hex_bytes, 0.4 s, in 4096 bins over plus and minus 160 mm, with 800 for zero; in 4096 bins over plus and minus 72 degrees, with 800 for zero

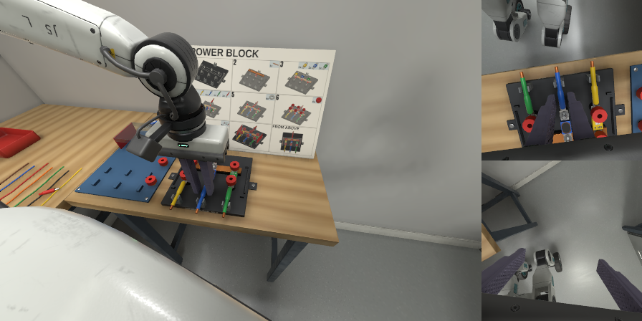R 408 179 16, 0 100 0, 69 0 -73, 128. L -89 319 222, 0 100 0, -99 0 16, 22. Base. Camera 364, 0 71 70, 100 0 0

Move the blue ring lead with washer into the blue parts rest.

800800800800800800000804802835800800800FFF800800800
